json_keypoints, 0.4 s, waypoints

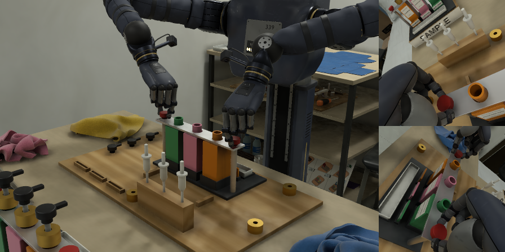R 523 -58 958, 0 0 -100, 25 97 0, 10, tips 12 28 124, 15 63 125, 7 44 67, -9 40 59, -21 40 53. L 565 190 955, 0 0 -100, -100 0 0, 9, tips 17 -31 124, 15 -65 125, 6 -44 67, -10 -40 59, -21 -39 54. Base. Camera 1445 731 1371, -74 -57 -35, -61 79 0
{"right": {"points": [522.7, -57.6, 1077.8, 519.1, -72.2, 957.8, 526.6, -43.5, 957.7], "thumb": [12.1, 28.5, 124.2], "index": [15.2, 62.5, 125.3], "middle": [6.5, 43.7, 66.7], "ring": [-9.4, 40.3, 58.7], "little": [-21.1, 39.6, 53.4]}, "left": {"points": [565.7, 189.5, 1075.2, 551.1, 190.0, 955.2, 579.7, 190.2, 955.1], "thumb": [17.0, -30.8, 123.8], "index": [14.9, -65.2, 125.0], "middle": [6.5, -43.8, 66.8], "ring": [-9.7, -39.8, 58.9], "little": [-21.0, -39.2, 53.5]}, "base": [0.0, 0.0, 0.000]}

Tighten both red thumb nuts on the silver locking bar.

{"right": {"points": [522.5, -58.5, 1078.2, 515.4, -66.0, 958.2, 529.5, -51.7, 958.2], "thumb": [20.3, 67.3, 106.4], "index": [23.2, 26.7, 106.1], "middle": [6.5, 43.7, 63.2], "ring": [-9.9, 41.4, 56.4], "little": [-21.2, 40.9, 51.1]}, "left": {"points": [565.0, 188.9, 1076.2, 556.1, 193.7, 956.2, 573.8, 184.5, 956.1], "thumb": [20.7, -65.8, 106.6], "index": [22.2, -30.3, 108.3], "middle": [6.5, -44.3, 63.2], "ring": [-9.7, -40.4, 57.8], "little": [-20.9, -40.5, 51.9]}, "base": [-0.1, 0.0, -0.001]}
